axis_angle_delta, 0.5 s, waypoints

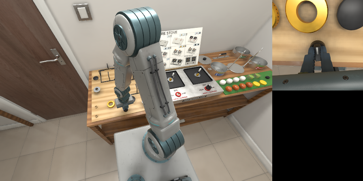R 344 127 35, -1 0 -100, 11 -99 -1, 11. Base. Head -14 54. Camera -6 133 727, 57 -14 -81, -24 -97 0

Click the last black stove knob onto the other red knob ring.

position: 0.7 -2.8 4.1; rotation: -0.13 0.06 -0.99 0.5; gripper: 0.0
base: 0.0 0.0 0.0
